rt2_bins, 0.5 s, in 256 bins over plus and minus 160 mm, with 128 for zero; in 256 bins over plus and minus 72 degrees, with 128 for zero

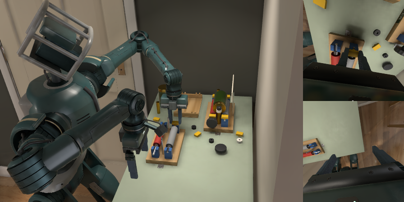R 360 -201 272, 0 -1 -100, 0 -100 1, 110. L 375 270 79, 1 -10 -99, 100 0 1, 29. Base. Camera 635 -919 957, -25 81 -53, 97 23 -9

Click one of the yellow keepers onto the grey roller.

0 128 128 128 128 128 128 0 128 129 140 128 128 128 255 128 128 128
